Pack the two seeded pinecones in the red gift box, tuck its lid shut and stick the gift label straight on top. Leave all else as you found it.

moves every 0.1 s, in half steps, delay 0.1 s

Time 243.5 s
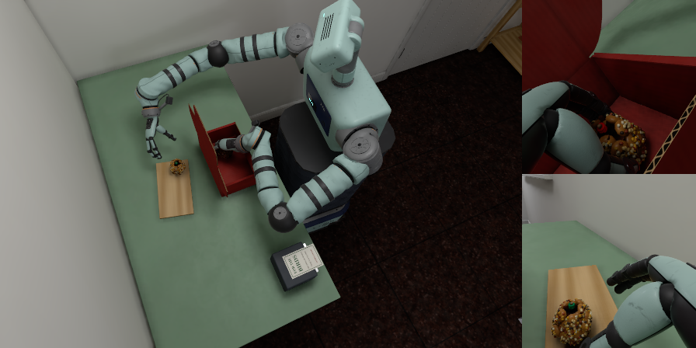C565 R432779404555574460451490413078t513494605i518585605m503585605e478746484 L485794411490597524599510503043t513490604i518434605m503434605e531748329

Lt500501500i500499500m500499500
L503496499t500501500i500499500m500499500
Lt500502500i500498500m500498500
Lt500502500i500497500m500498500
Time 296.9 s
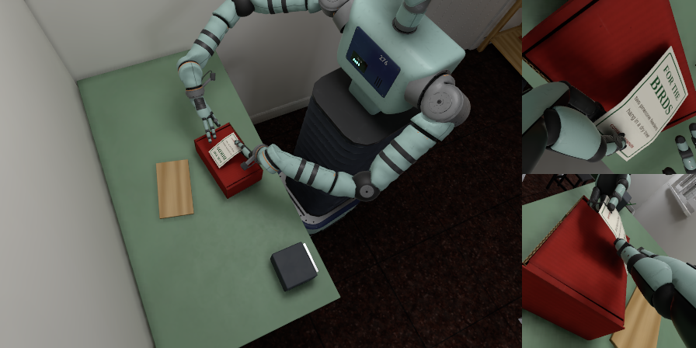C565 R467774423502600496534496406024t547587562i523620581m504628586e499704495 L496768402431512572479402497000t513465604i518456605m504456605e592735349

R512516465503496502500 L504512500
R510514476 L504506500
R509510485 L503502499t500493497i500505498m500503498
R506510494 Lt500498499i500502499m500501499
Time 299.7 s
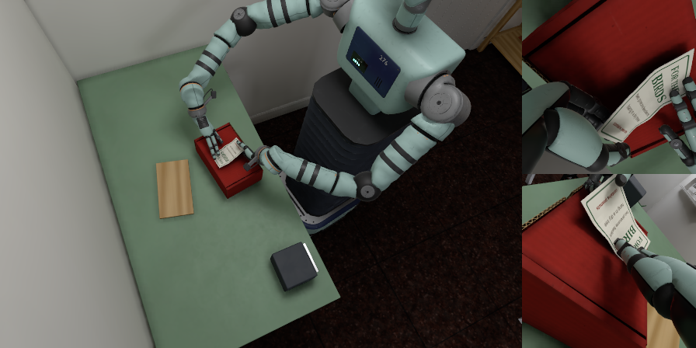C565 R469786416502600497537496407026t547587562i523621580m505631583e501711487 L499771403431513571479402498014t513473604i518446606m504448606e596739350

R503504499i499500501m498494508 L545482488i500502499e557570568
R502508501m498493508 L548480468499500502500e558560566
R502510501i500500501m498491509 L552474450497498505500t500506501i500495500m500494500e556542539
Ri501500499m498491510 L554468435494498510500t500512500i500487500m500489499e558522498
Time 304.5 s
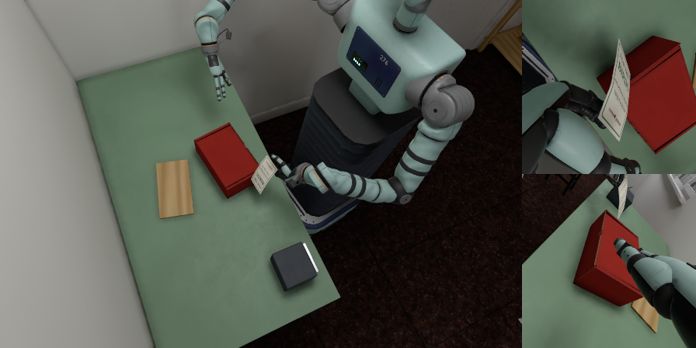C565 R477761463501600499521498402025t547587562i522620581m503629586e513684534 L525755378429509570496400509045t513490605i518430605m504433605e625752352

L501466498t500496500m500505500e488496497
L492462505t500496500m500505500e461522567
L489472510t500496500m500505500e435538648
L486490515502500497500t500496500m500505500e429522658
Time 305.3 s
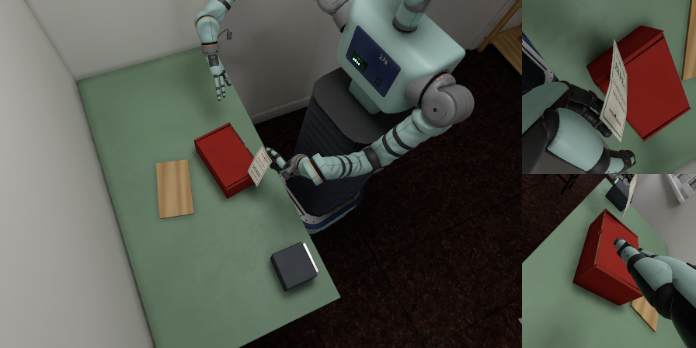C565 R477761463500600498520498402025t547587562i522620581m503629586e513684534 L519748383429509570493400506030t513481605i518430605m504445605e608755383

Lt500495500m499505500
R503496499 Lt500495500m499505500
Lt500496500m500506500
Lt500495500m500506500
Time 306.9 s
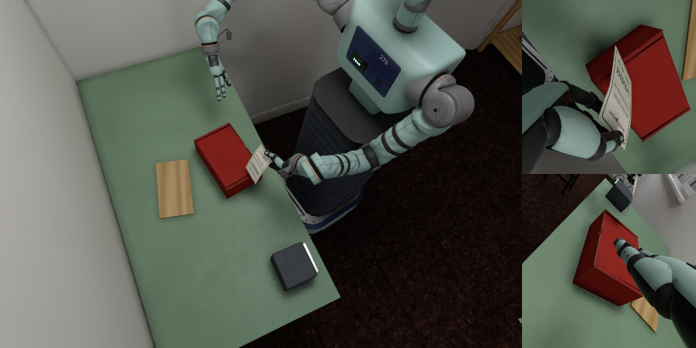C565 R477761463501600498520498402025t547587562i522620581m503629586e513684534 L519748383429509570493400506000t514458601i518438605m504462604e608755383

L495496504t499504501m499496501
L486496508499500502500t498517503i500499500m499483502e494498491
L474496512498500503500t498527503i500498501m499474502e490496482
L464496516497500505500t499524502i500497501m500479502e485492479
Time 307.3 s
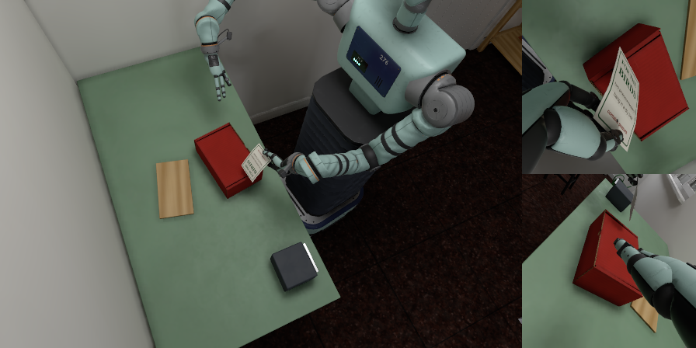C565 R477761463501600498520498402025t547587562i522620581m503629586e513684534 L517748384429509570494400507007t513466603i518438605m503454605e606754381

L457496520497500505500m500487500e480488479
R502496497 L455496524498500503500t500507500e476486478
R498502485 L455496524498500503500e473486479
R491508469496498500500 L455498527e473484479
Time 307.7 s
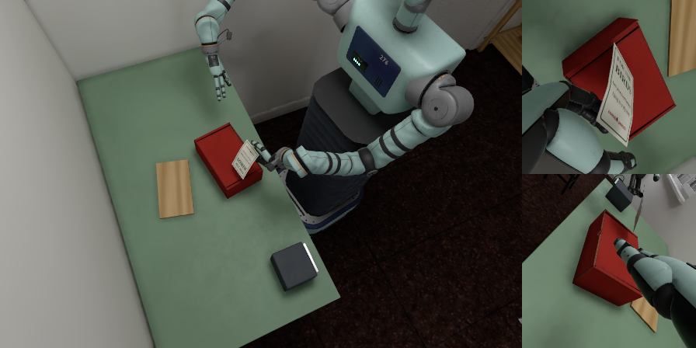C565 R477761462500600498520498402025t547587562i522620581m503629586e512685533 L506748389429509570496400509036t513485604i518435606m503436606e601751376

R482518445491498499500 L454500528e474480474
R474526420491498499500 L454500528e472476469
R471528409489496498500 L458500526e470476472
R471528409489496498500 L464500525i499500500e470476479
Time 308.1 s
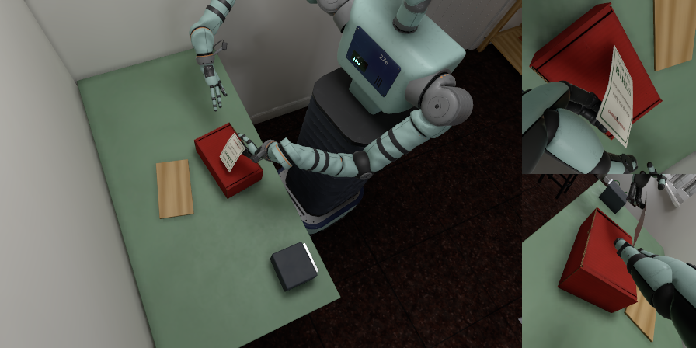C565 R472766448502600493522492403025t547587562i522620581m503629586e505696521 L495749395429509570497401510038t512486604i518435606m503436606e595746370

R477520430490498501500 L473498521e475480487
R488512455 L483496513e484486492
R496504476 L495496509e491492495
R502498492499500502500 Li500500499
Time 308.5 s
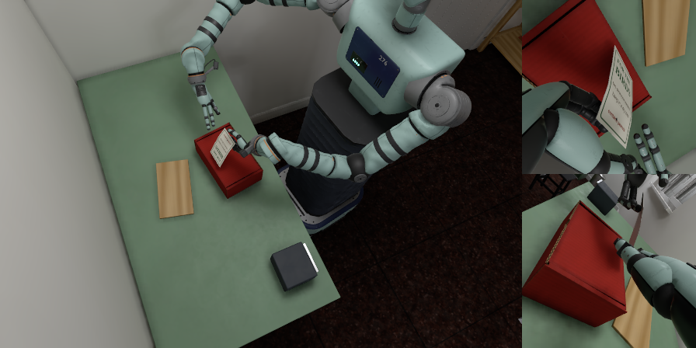C565 R467771435504599487523487404025t547587562i522620581m503629586e502702511 L489749399429509570497401510038t512486604i517435606m503436606e591743368

L503496499
Li501500500
Li501500500
hold
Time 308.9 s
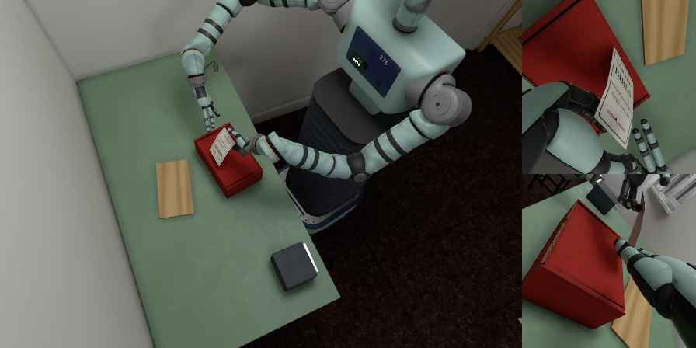C565 R467771434503599487524486404025t547587562i522620581m503629586e502702511 L489749399429509570497401510038t512486604i518435605m503436606e591743368

hold
R503496499
hold
hold
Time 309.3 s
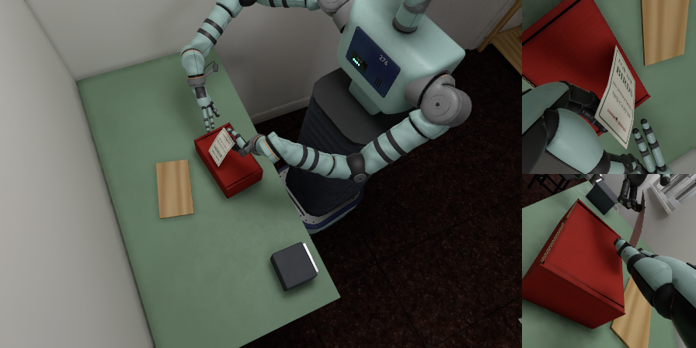C565 R467771434503599487524486404025t547587562i522620581m503629586e502702511 L489749399429509570497401510038t512486604i518435605m503436606e591743368

Li500500501
hold
hold
hold
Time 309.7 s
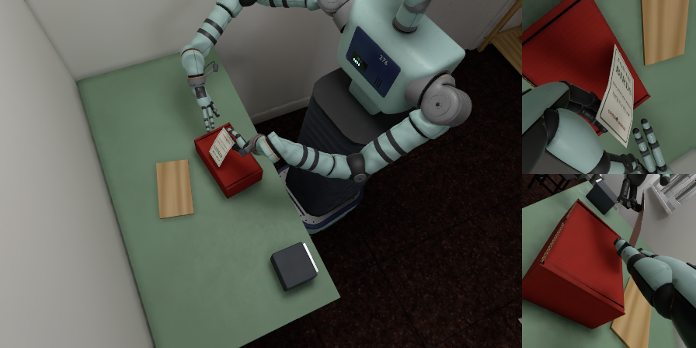C565 R467771434503599487524486404025t547587562i522620581m503629586e502702511 L489749399429509570497400510038t512486604i518435606m503436606e591743368

hold
hold
hold
L504504498
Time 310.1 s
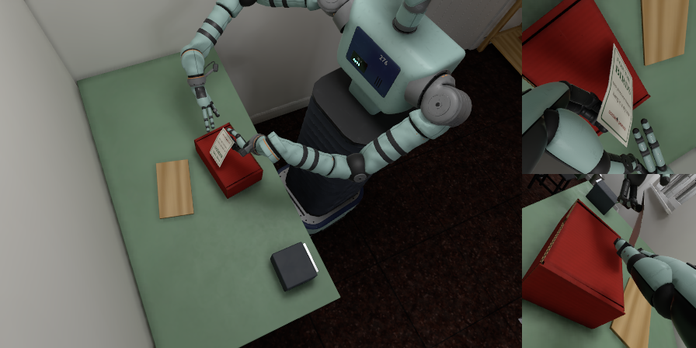C565 R467771434503599487524486404025t547587562i522620581m503629586e502702511 L489749399429509570497401510038t512486604i518435606m503436606e591743368

L502512497i499500499
L502520497502502501500
L504528498
L512530500
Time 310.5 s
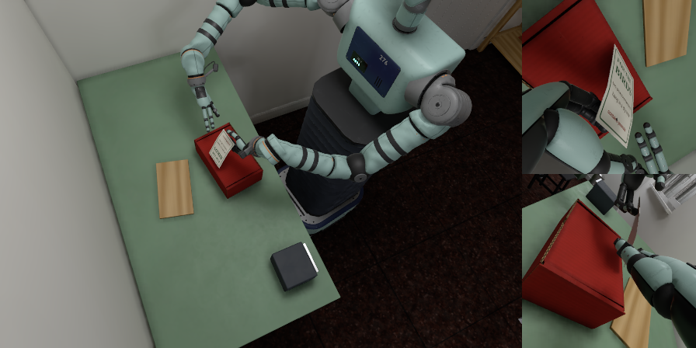C565 R467771434503599487524486404025t547587562i522620581m503629586e502702511 L489753399430508571498400509038t512486604i517436605m503436606e592744369

L519528507499500502500
L523528509i501500500
L523526509
L519524507
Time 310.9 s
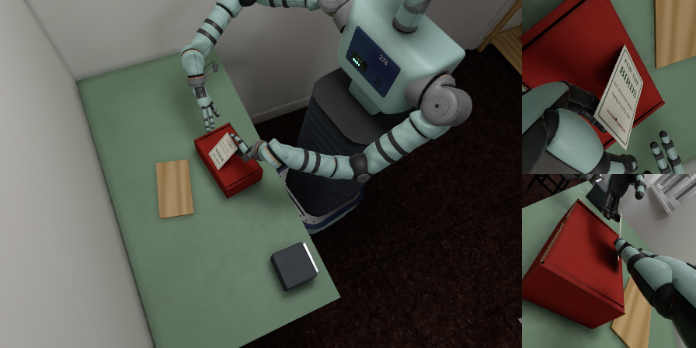C565 R467771434503599487524486404025t547587562i522620581m503629586e502702511 L492760400430508571498400509038t512486604i517435605m503436606e597748371

L516524508
L515522507i500500501
L511520505
L508514502
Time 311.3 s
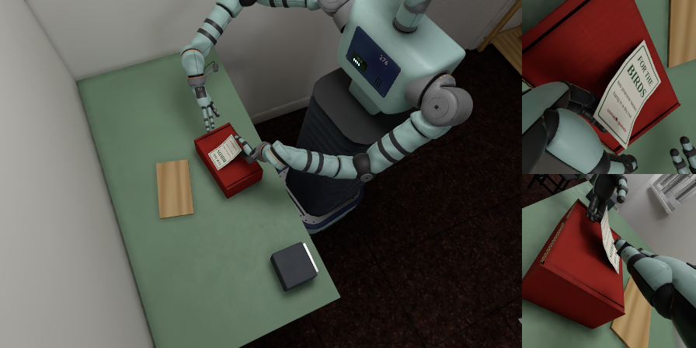C565 R467771434503599487524486404025t547587562i522620581m503629586e502702511 L495766402430508571498400509038t512486604i518435605m503436606e600750372

L506508501
hold
hold
hold
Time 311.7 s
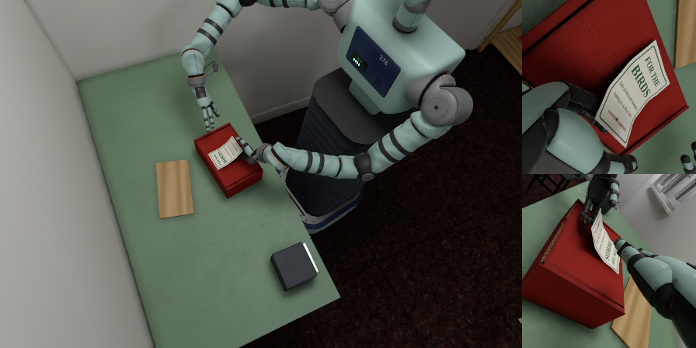C565 R467771434503599487524486404025t547587562i522620581m503629586e502702511 L496768402430508571498400509038t512486604i518435606m503436606e600750373

R501498494502496501500 Li500500499
R501500484503490502500
R497502470505484503500
R497504458508478502500
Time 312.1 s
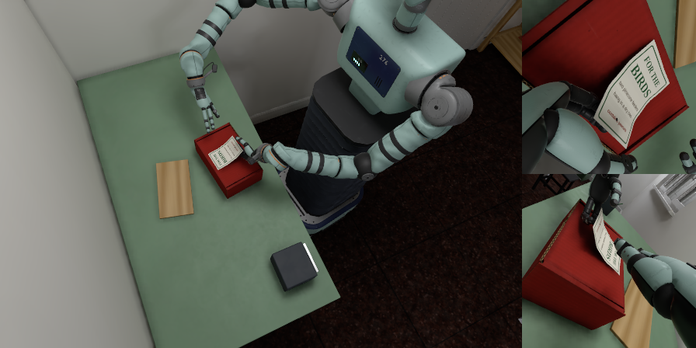C565 R467772432503599488529488405025t547587562i522620581m503629586e501703506 L496768402430508571498400509038t512486604i518436605m503436606e600750372

R496504453510474504500
R496504453511474505500
R499506455509478505500
R505510458507484504500
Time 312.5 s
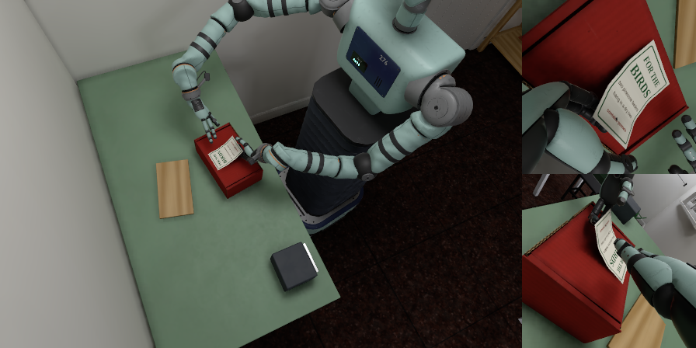C565 R465774422502600496547495412025t547587562i522620581m503629586e498704489 L496768402430508571498400509038t512486604i518435605m503436606e600750373

R510514464503490502500
R513516471 Li499500501
R511512479
R508508486
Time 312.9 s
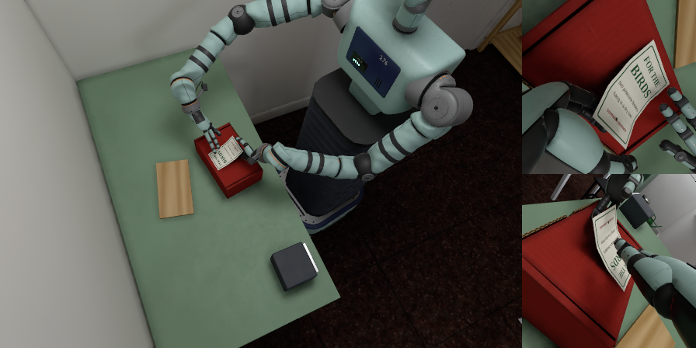C565 R467778415502600498552497415025t547587562i522620581m503629586e499707481 L496768402430508571498400509038t512486604i517435605m503436606e600750373

R507510493
R506514499
R504516500 Li501500500
R503518499
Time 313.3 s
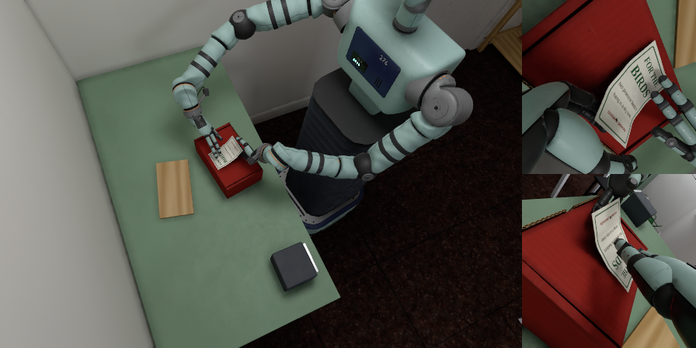C565 R468781414501600498552497415025t547587562i522620581m503629586e500709479 L496768402430508571498400509038t512486604i517435606m503436606e600750373

R502518501 Li501500499
R502516504
R501514506
R501514503502500501500m500499501
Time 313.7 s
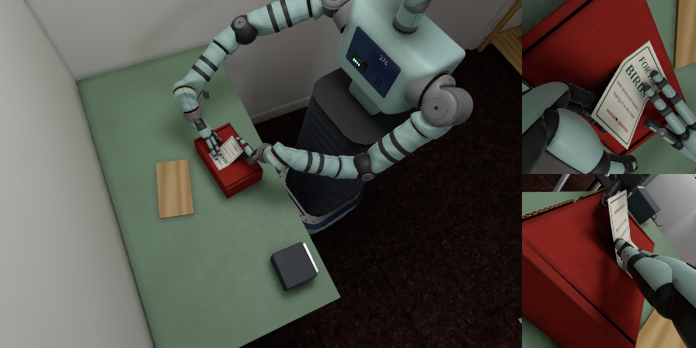C565 R467786414502600497552497415026t547587562i522621581m504631583e501711476 L496768402430508571498400509038t512486604i518435605m503436606e600750373

R502510501m500496505
Rm500495506 Li499501500
Ri500498503 L507496500
Ri500497503m500494507 L511496502i499502500
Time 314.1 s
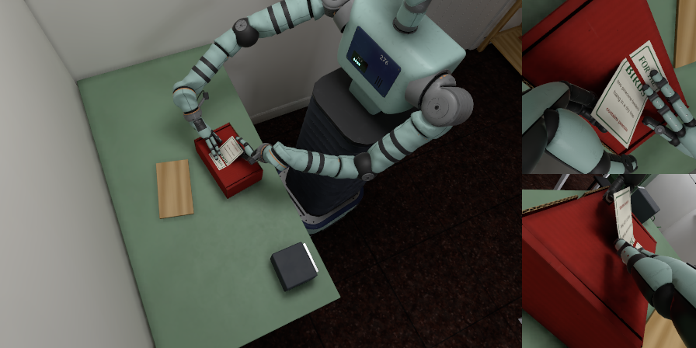C565 R467787414502600496552496415028t547587562i522622579m504633580e502712475 L496768402430508571498400509038t512486604i518434605m503436606e601750373

Ri500498503 L517496503
Ri500498502m499494508 L525496506i499504500
Ri499497504m498493509 L530494509i499505500
Ri498495505m496492510 L530494509i499507500
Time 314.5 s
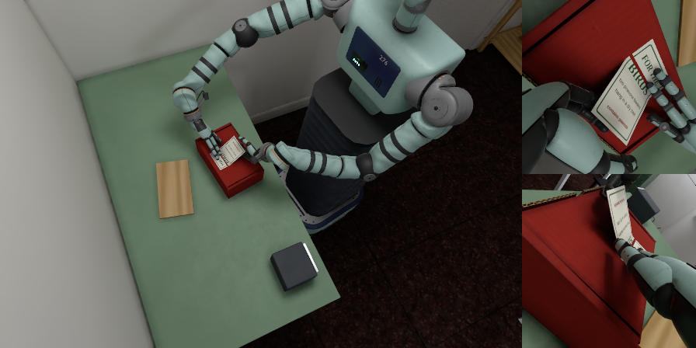C565 R467787414502600496553495415028t547587562i524623579m507634579e502712475 L500768403430508571498400509040t512486604i518431606m503436606e604752373

Ri497494506 L527494510i498508499
Ri497494506m495491511 L525496509i498508499
Ri497497503m495490511 L520496505i499504499
Ri498497502m496489512 L512498503i501499500
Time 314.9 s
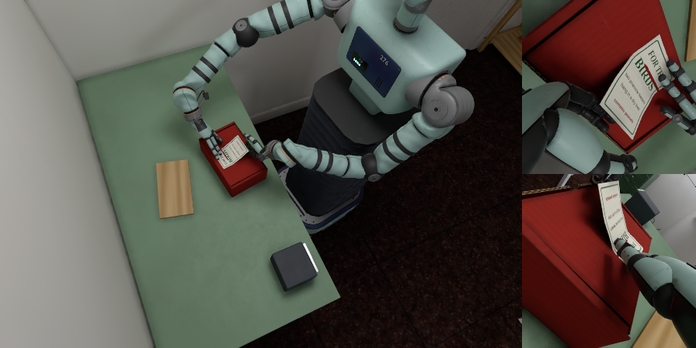C565 R468786414503600496553495415026t547587562i523620582m505632582e502712475 L505767405430508571499400509037t512486604i517438605m503436606e608754374

Ri498498501m496488512 Li501498500
Ri498498500m496488512
Rm496487513
hold
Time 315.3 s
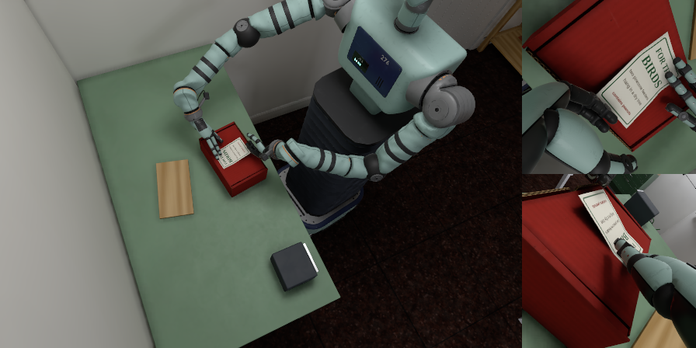C565 R468786414503600495553494415026t547587562i522620582m504631583e502712475 L506767405430508571498400509037t512486604i518436605m503436606e609754374

hold
Ri500500499m496486514
Ri500501498m495485514
Ri500498502m495485515 L499498502
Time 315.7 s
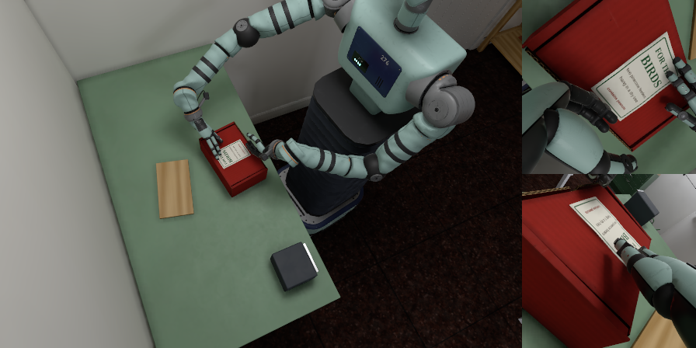C565 R468786414503600495553495415026t547587562i521620580m504631582e502712475 L506767406430508571498400509037t512486604i518436605m503436606e609755374

Ri501499502m495484515
Ri501501501m495484516
Ri501503498m495483516
Ri501501500m495482517
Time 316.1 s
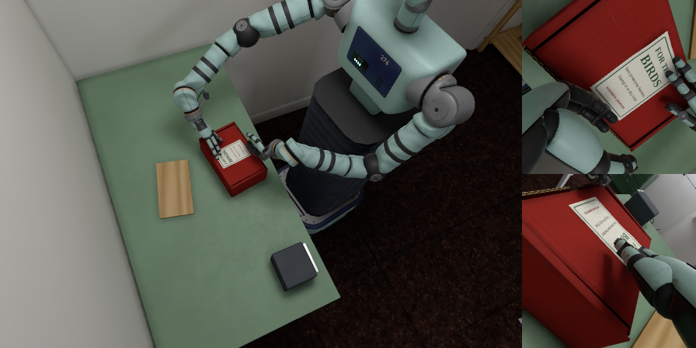C565 R468786414503600495553494415026t547587562i522621580m504631583e502712475 L506767406430508571498400509037t512486604i518436605m503436606e609754374

R498500503i501499502 L503496495
R498484503i500499502 L509490489
R496474502i500499501m495483515 L519482477t500505500i500494500m500494500
R499470502m498484512 L532474459499500502500t500506500
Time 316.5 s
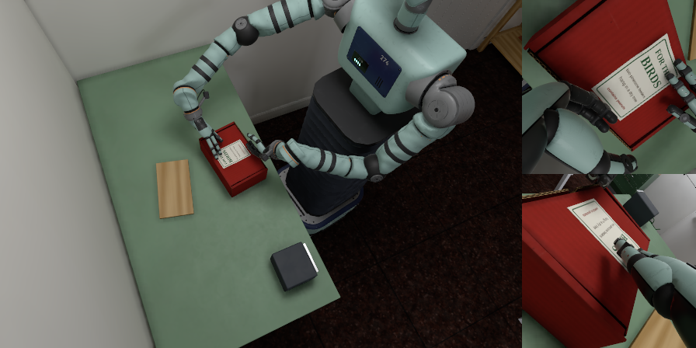C565 R467784414502600496553496415023t547587562i523621581m501624591e501710478 L507766404430508571498400509038t512486604i518436605m503436606e611755372

R516470508505504503500m499491506 L546470441498500503500
R548478518503510502500m499498501 L556472424496502507500e551498440
R565488524500512500500m503511491 L561474416496502510500
R561496523500510500500m504515488 L560478415496500510500
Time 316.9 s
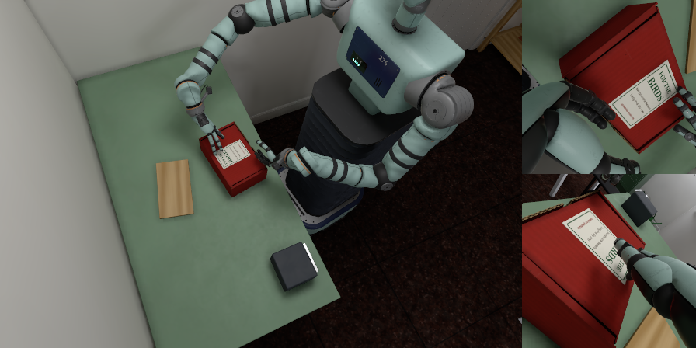C565 R473779417500600498548498413017t547587562i523620581m499614598e499706492 L517761390430507571502401512049t512492604i518430605m503430605e622755361

R543508517501508498500m504512489 L551482425496500507500
R521522508m502506494 L534488445497502505500
R505532503498500499500m501503497 L519494469500502504500
R498536503 L507496488
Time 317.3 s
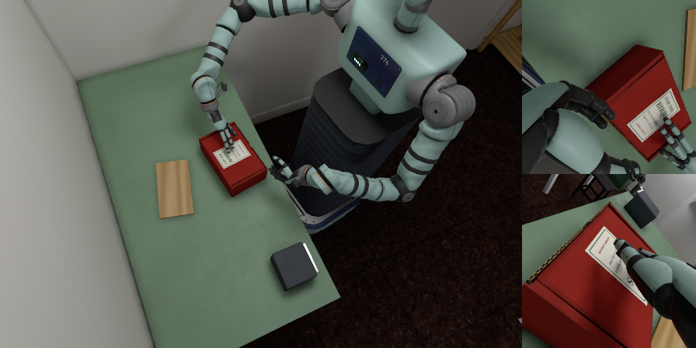C565 R480783420501600499544498410024t547587562i523620581m503628587e500708496 L527758376430506571506401514049t512492604i518430605m503430605e630753354

R499528506
hold
R504490500m499497504 L503498499
R505458496m500496506
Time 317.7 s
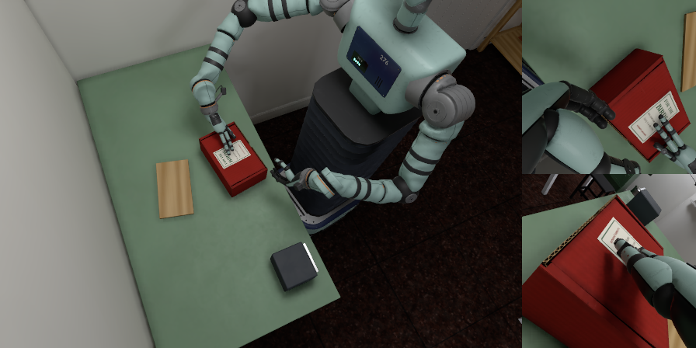C565 R480787421502600496544496411028t547587562i522622579m503633580e501710496 L527757375430505571507401514049t512492604i518430605m503430605e631753354

R523450505503504502500i500499502m501496506
R560468528503514502500i500500501
R565494535503516499500m501500500
R537516520i500500499m500501499
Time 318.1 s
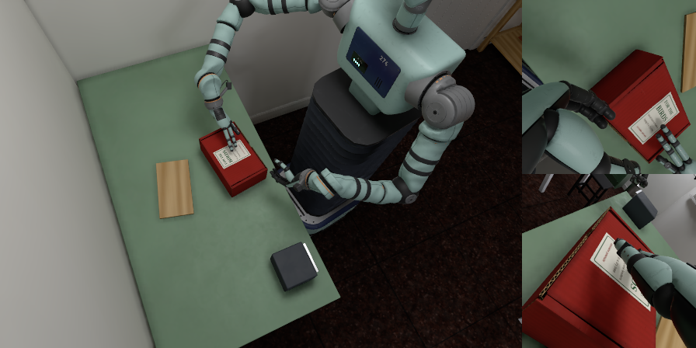C565 R488780424500600499538499408025t547587562i523621581m504629586e501702506 L527758375430505571507401514049t512492604i518430605m503430605e631753354

R509532508i500501498
R498542503498500499500
R496534502i500501499m500501499
Rm499498502
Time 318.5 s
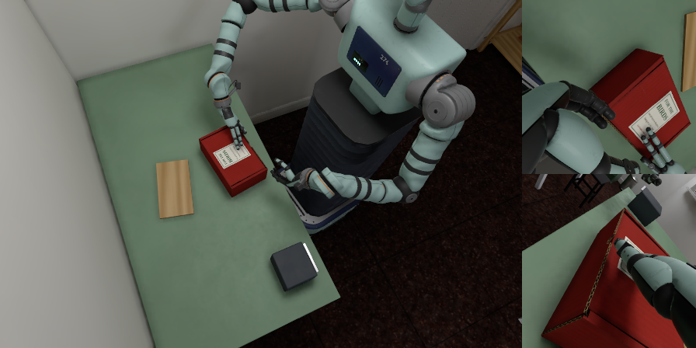C565 R490787426501600497537497407027t547587562i523621581m505633581e502708506 L527757375430505571507401514049t512492604i518430605m503430605e630753354

Ri499500500
R502506501i500499501m499495506
Rm499496505
Ri500498502m499494507
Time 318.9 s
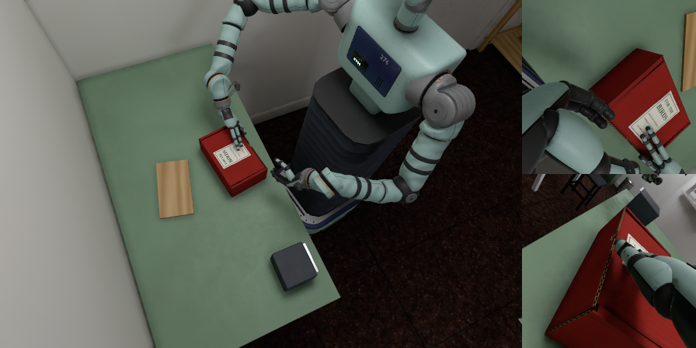C565 R490788426502600495536495407028t547587562i522623579m504634579e503708506 L527757375430505571507401514049t512492604i518430605m503430605e630753354

R500500500m499493508
R502470497i501498502m499493509
R505440496i501498501m499493509
R503440502m500496505
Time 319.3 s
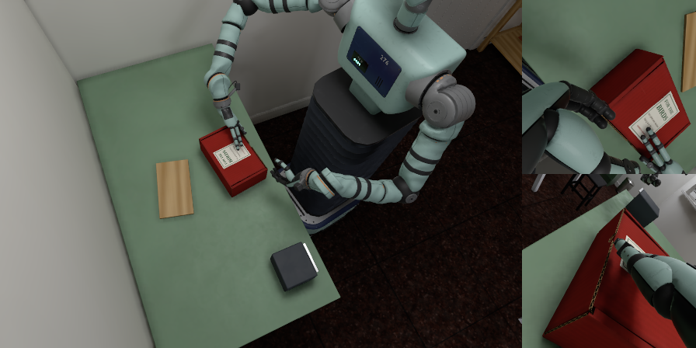C565 R490783426501600496536496407024t547587562i522619583m503628586e501704507 L527758375430505571507401514049t512492604i518430605m503430605e630753354

R501458514i500503497m501501500
R494460541502506501500m501502498
R487454567502510501500i500503496m501502497
R483454593501512498500m500502497
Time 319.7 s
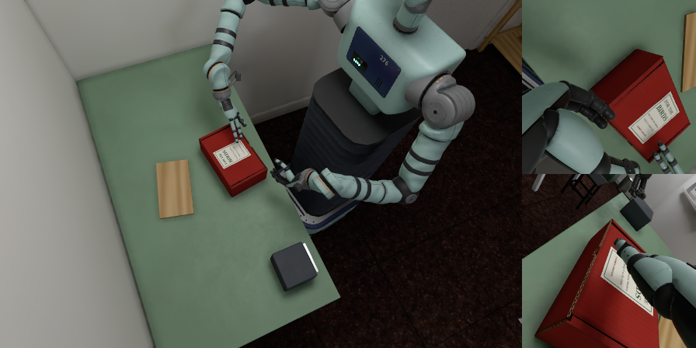C565 R489773432500600498534498406024t547587562i523620582m504628587e503695516 L527757375430505571507401514049t512492604i518430605m503430605e631753354

R479458607499514497500m500502497
R478460608500514500500
R479464600500512500500
R484472575501508498500
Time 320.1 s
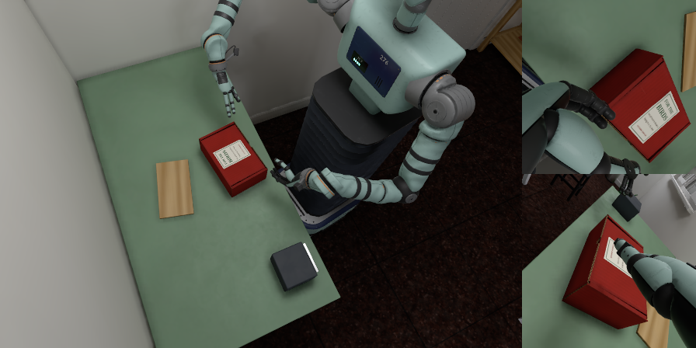C565 R483764455500600498524498403023t547587562i522619583m504627588e512685532 L527757375430505571507401514049t512492604i518430605m503430605e631753354

R491480549501506498500
R495490523
hold
R502496501
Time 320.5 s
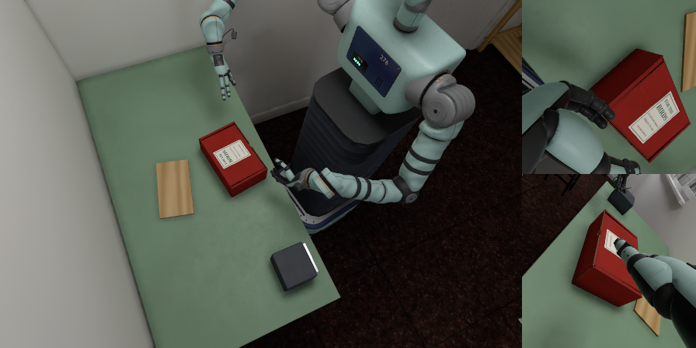C565 R481761464500600498520498402023t547587562i522619583m504627589e514683536 L527757375430505571507401514049t512492604i518430605m503430605e630753354

hold
hold
hold
hold
